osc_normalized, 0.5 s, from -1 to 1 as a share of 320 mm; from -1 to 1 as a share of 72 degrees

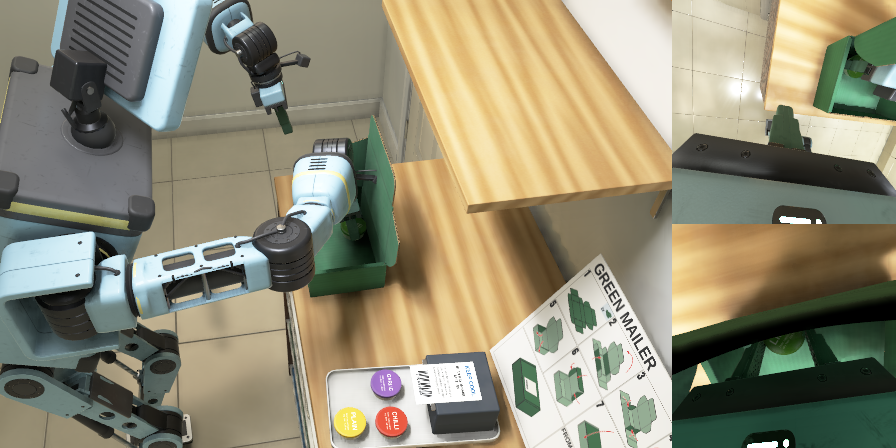R 564 55 37, 20 0 -98, -1 -100 0, 55. L 453 259 156, 26 -17 -95, -5 -99 16, 0. Base. Camera 325 -985 1188, 13 67 -73, 98 -18 1

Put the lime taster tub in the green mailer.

[0.001, 0.001, -0.007, 0.000, 0.000, 0.000, -0.23, 0.000, 0.000, 0.000, 0.000, 0.000, 0.000, 1.00, 0.000, 0.000, 0.000]
